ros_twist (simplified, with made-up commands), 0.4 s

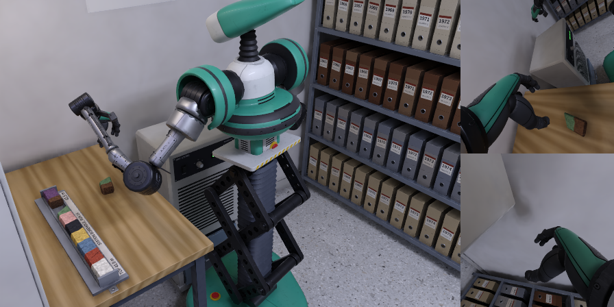R 475 -401 111, 3 -72 -69, 99 -7 11, 68, tips 15 5 125, 24 88 126, 7 88 125, -10 40 66, -21 39 60. L 404 338 205, 18 0 -98, -37 93 -7, 68, tips 15 -5 124, 24 -88 126, 6 -88 125, -10 -40 66, -22 -39 59. Base. Camera -837 1028 924, 58 -64 -51, -74 -67 -1

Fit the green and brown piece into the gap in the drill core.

right_twist: {linear: {x: 0.000, y: 0.000, z: 0.000}, angular: {x: 0.00, y: 0.00, z: 0.00}}
right_gripper: {position: 0.068}
right_thumb: {thumb_x: 0.000, thumb_y: 0.000, thumb_z: 0.000}
right_index: {index_x: 0.000, index_y: 0.000, index_z: 0.000}
right_middle: {middle_x: 0.000, middle_y: 0.000, middle_z: 0.000}
right_ring: {ring_x: 0.000, ring_y: 0.000, ring_z: 0.000}
right_little: {little_x: 0.000, little_y: 0.000, little_z: 0.000}
left_twist: {linear: {x: -0.028, y: 0.049, z: -0.098}, angular: {x: 0.08, y: -0.45, z: -0.53}}
left_gripper: {position: 0.068}
left_thumb: {thumb_x: 0.000, thumb_y: 0.000, thumb_z: 0.000}
left_index: {index_x: 0.000, index_y: 0.000, index_z: 0.000}
left_middle: {middle_x: 0.000, middle_y: 0.000, middle_z: 0.000}
left_ring: {ring_x: 0.000, ring_y: 0.000, ring_z: 0.000}
left_little: {little_x: 0.000, little_y: 0.000, little_z: 0.000}
cmd_vel: {linear: {x: 0.000, y: 0.000}, angular: {z: 0.000}}
